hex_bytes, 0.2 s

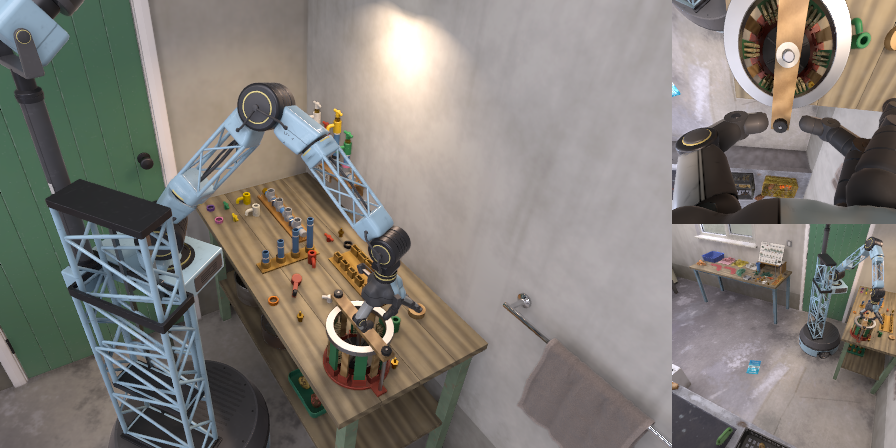R 168 1036 942, -1 100 1, 82 0 57, 38, tips 0 -32 158, 30 124 157, 0 29 160, -30 125 157. Base. Camera 1291, 3 59 80, 100 -5 0

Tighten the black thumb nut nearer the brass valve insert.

6767E9889800800800C17800800800800800800800800800800800800800800800
